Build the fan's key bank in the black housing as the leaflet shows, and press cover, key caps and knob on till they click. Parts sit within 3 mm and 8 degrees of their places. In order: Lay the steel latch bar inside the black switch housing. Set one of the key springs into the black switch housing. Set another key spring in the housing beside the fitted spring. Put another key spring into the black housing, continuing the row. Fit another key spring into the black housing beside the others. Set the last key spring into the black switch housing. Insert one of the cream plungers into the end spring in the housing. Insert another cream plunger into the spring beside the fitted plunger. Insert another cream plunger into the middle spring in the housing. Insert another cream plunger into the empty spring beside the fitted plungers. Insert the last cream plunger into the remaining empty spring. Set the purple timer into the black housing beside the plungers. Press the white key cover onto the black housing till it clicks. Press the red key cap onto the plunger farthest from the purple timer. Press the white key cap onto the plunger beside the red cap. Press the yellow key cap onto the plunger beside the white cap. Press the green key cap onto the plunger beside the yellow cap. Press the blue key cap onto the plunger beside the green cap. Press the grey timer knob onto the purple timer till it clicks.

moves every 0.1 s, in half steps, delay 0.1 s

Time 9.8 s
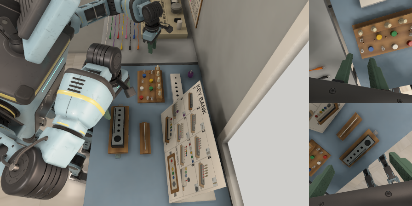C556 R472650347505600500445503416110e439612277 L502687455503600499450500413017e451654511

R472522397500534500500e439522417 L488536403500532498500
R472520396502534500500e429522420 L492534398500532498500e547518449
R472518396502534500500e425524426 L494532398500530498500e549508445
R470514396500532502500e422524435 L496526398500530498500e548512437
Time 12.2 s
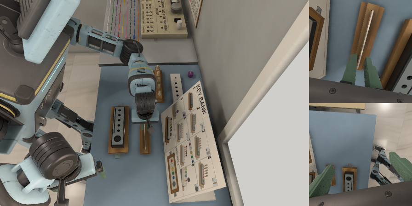C556 R454655288500600500405500468110e396627244 L495715359500600500400500495016e477667434

L498522472
L499524488
L500526496
L500526498
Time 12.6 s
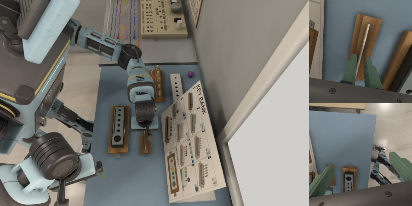C556 R454655288500600500405500468110e396627244 L495720355500600500400500496016e476669430

L500520500
L500512500
hold
L500502500
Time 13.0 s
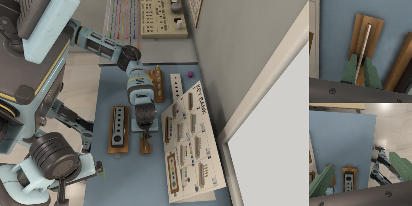C556 R454655288500600500405500468110e396627244 L495723355500600500400500496016e475671430

L500502500500500500484
hold
hold
hold
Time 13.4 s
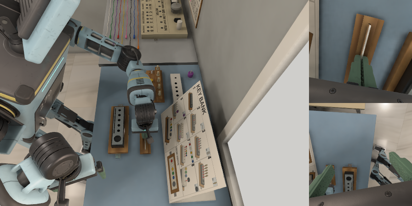C556 R454655288500600500405500468110e396627244 L495724355500600500400500496002e475671430

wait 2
L500480500
L496460502e508476504
L483450509
L465452518500498500500
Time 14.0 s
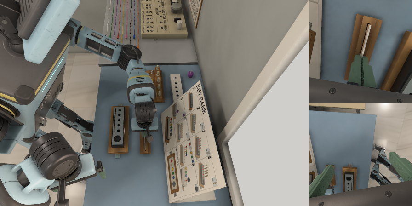C556 R454655288501600500405500468110e396626244 L494718355500600500400500496002e477667432

L444462529
L428470536e506502540
L418482541e511488543
L418490543e508488540
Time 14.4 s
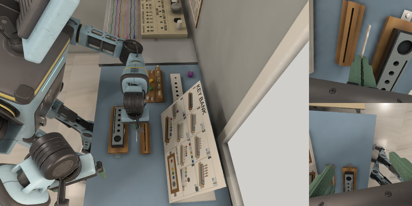C556 R454655288500600500405500468110e396627244 L480710362501600499400501495002e478666441

L420496543e504494534
L424500539502500502500e504486528
L442500530e503486518
L457500521
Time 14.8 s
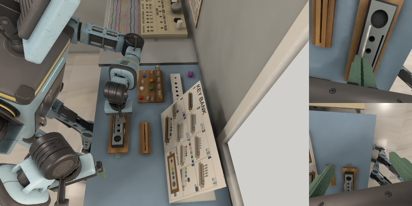C556 R454655288501600500405500468110e396626244 L464709370501600500400501495002e479664447

L477502511500502500500
L494500502500502500500
hold
hold
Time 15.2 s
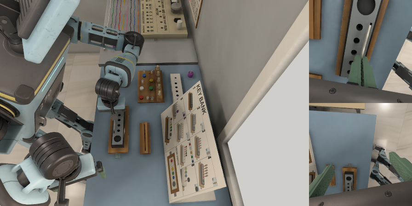C556 R454655288500600500405500468110e396626244 L459710373500600500400500496002e479664448

hold
hold
L494506496496500498500
L488512495494500498500
L490514499494500500500
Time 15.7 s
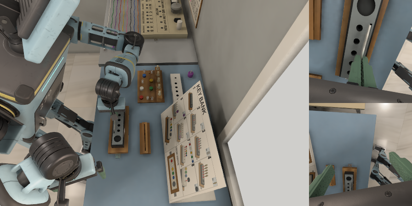C556 R454655288500600500405500468110e396626244 L459711372501600498400501496002e479665448

L498512500494500500500
L502508500
L504506500
hold
